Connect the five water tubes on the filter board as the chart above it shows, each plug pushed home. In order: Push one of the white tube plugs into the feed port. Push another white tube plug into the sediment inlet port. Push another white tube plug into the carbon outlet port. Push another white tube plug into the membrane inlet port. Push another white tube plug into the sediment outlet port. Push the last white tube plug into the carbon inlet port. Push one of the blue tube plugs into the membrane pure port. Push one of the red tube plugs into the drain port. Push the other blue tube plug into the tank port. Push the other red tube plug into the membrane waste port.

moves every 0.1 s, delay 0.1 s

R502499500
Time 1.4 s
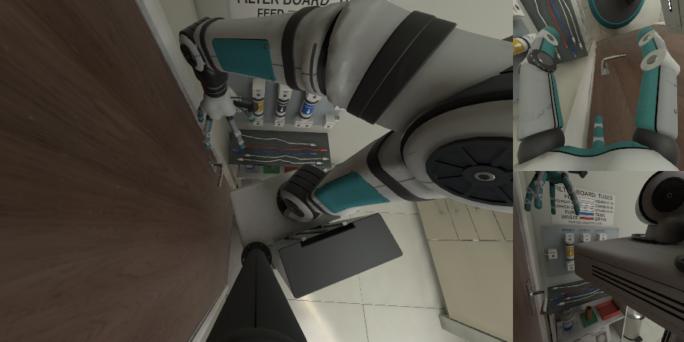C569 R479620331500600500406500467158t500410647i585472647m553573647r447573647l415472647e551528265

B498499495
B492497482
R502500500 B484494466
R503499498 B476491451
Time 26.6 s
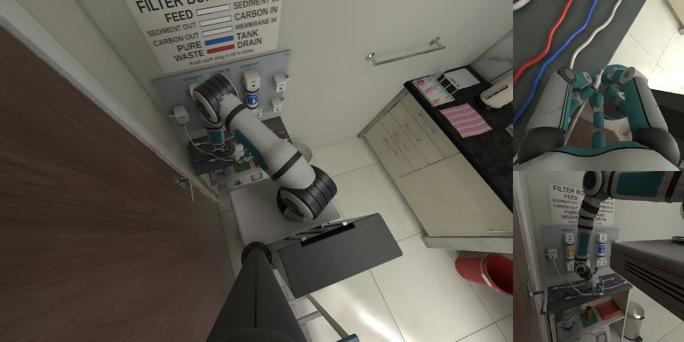C569 R488744366552583519509517402017t500482644i516495642m510513643r491512643l486495643e477594334

R502508499t500492504i510497506m506509506r494509506l488497506
R501506499500500500500m507510507l486496507
R501503499
R501501500r496505502
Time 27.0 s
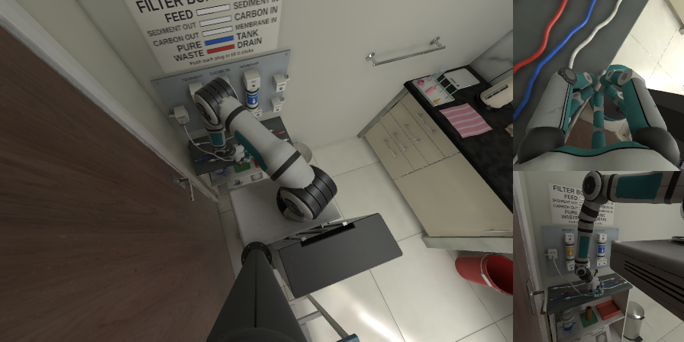C569 R489748366552583519509517402026t500478646i520493646m512517646r488517646l480494646e477598335

hold
hold
hold
hold
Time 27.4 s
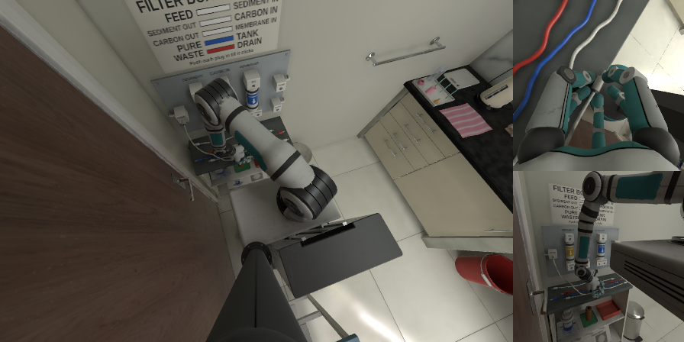C569 R489748366552583519509517402029t500477646i522493646m513518647r487519646l479493646e477598335

hold
hold
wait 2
R501500499t500503500i497501500m498497500r502497500l503501500
R501501499t500507500i493502500m496494500r504494500l506502500
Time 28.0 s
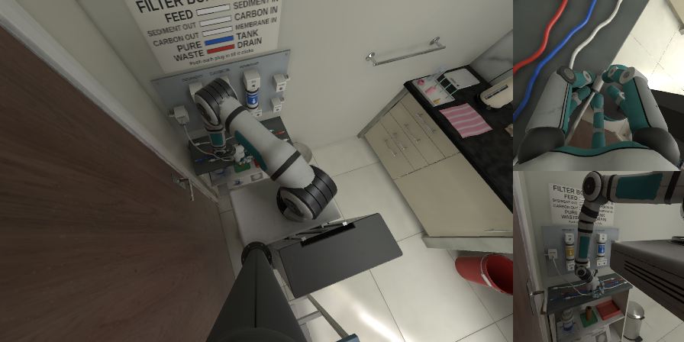C569 R489748366552583519509517402029t500477646i522493647m513518647r486519646l479493646e477598335

R501502499t500510500i490503500m494492500r506492500l509503500
R501502499t500504500i495502500m497496500r503496500l504502500
R501502499t500504500i495502499m497496499r499500499l499500499
Rt500503499i494502497m496495497r503494497l506503497
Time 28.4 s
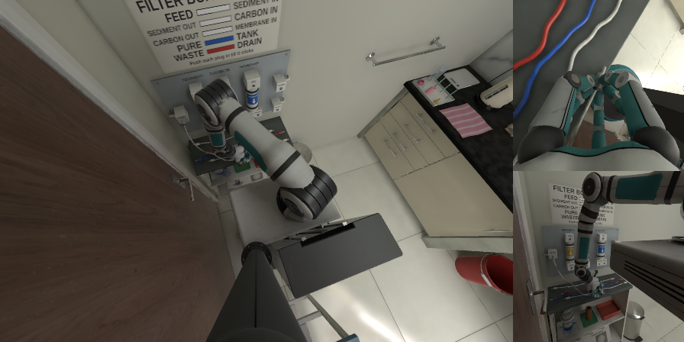C569 R488749366552583519509517402014t500485646i514495647m508512647r491514647l485494647e476599335

R501500499t500505497i492503495m495493495r505491495l509504495
R501500500m496494496l509504496
Rt500503498i495502497
R501498500
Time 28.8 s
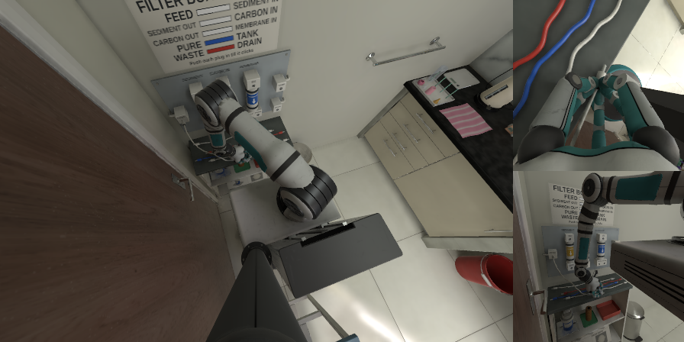C569 R488750366552583519509517402008t500488645i510497645m506509645r493512646l487494645e476599335

R501488499
R500478499500499500500
R497473501500496500500
R494472502500493499500
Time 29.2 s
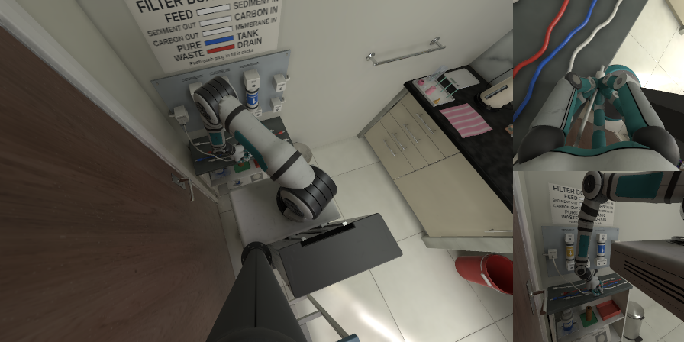C569 R488745366552583520510517402008t500488645i510496645m506508645r493512646l488494645e477595334

R490472503501490499500
R488471503501488499500
R486470504501486499500
R484468505501484499500
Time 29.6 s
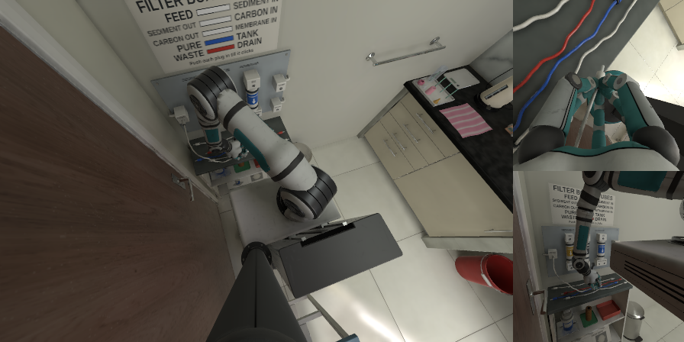C569 R484733367549582528524518404007t500488645i510496645m506508645r493512646l488494645e477584329

R483467505502482499500
R483466505502482498500
R482466505502482498500
R482465506502482499500
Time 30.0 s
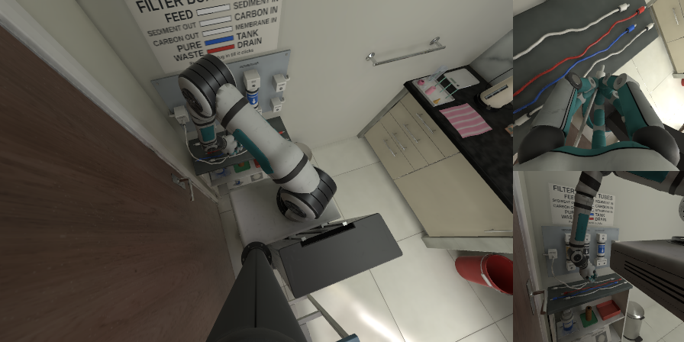C569 R475717371541580543551519416007t500488645i510496645m506508645r493512646l488494645e479570321

R483464506502482499500
R483464505502482499500
R483463505503482499500
R483462505503482499500
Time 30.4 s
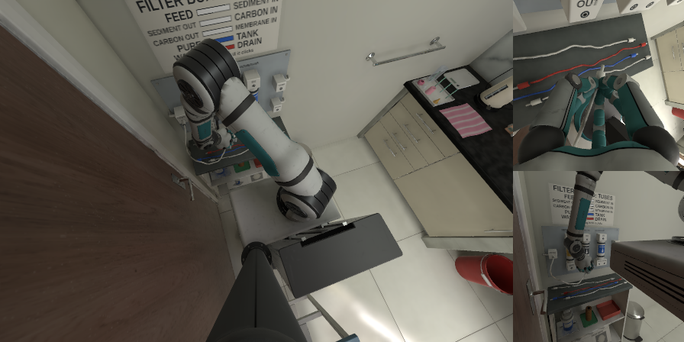C569 R467704373530579554570520431007t500488645i510496645m506508645r493512646l488494645e483561316

R483461504503482499500
R483461504503482499500
R484462504503482499500
R484463504502482499500
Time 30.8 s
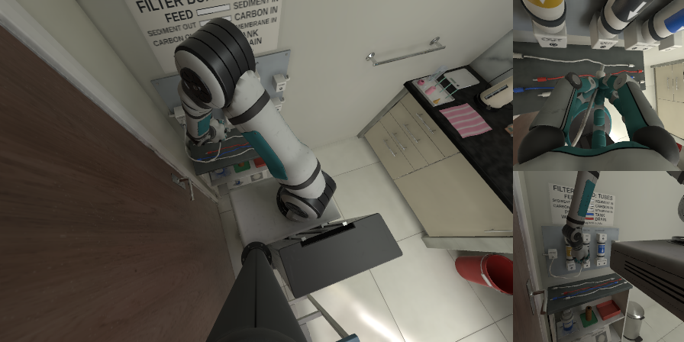C569 R459687375515576563586521454007t500488645i510496645m506508645r493512646l488494645e490550309

R485464503502481499500
R485464503502481500500
R485464503503482500500
R485464503503482500500
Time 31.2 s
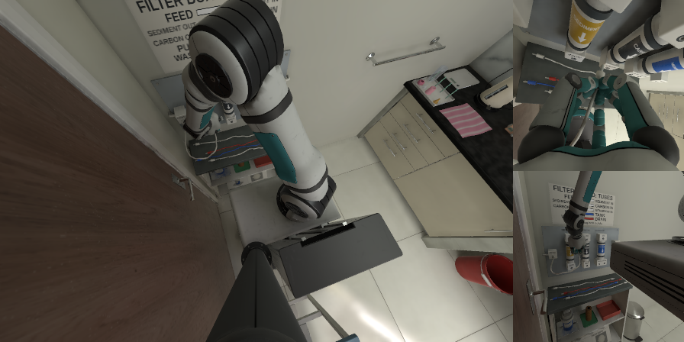C569 R450670377495573568596521484007t500488645i510497645m505508645r493512645l488494645e502539301

R486466503502483500500
R488470502501485501500t500497502i503499502m503503502r497501501l497501501
R493480501501490501500t500501500i498501499m499497499r501495498l503504498
R497490501501495500500t500503499i495502498m498496498r503494497l505504497
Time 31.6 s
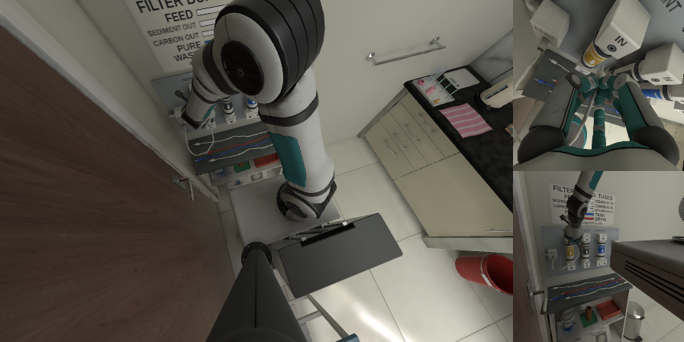C569 R443657379480571567597522505008t500488645i510496645m505509645r493512646l487493646e509535297

R499496500t500504498i494502497r504492496
Rm497495497
Rl506504497
hold
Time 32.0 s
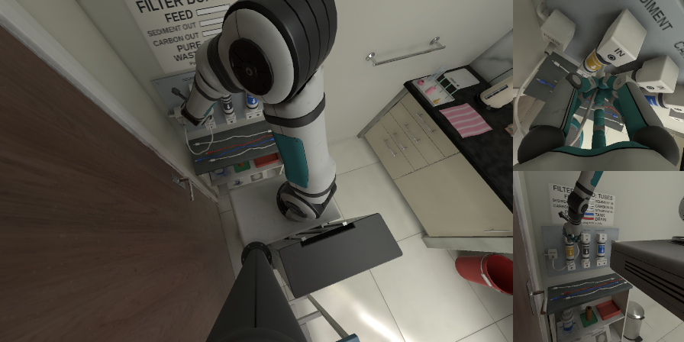C569 R442655379478571567597521510007t500488645i510497645m505508645r493512646l488493646e511534297

hold
hold
hold
hold
